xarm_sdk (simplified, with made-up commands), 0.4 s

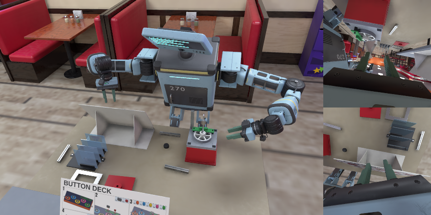R 374 -375 346, 16 7 -99, 42 -91 0, 35. L 411 278 248, -8 -86 -50, 100 -9 0, 42. Base. Camera 1360 214 1074, -78 -23 -58, -25 97 -5
right.set_servo_cartesian([373.6, -374.8, 346.2, 180.0, -9.8, 24.6])
right.set_gripper_position(274)
left.set_servo_cartesian([411.4, 277.6, 247.7, -179.9, 60.0, 84.9])
left.set_gripper_position(323)
base.move(0.0, 0.0, 0.0)

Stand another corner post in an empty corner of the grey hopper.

right.set_servo_cartesian([373.6, -374.3, 345.9, 179.9, -9.8, 24.6])
left.set_servo_cartesian([423.8, 255.7, 243.4, -179.8, 60.0, 84.9])
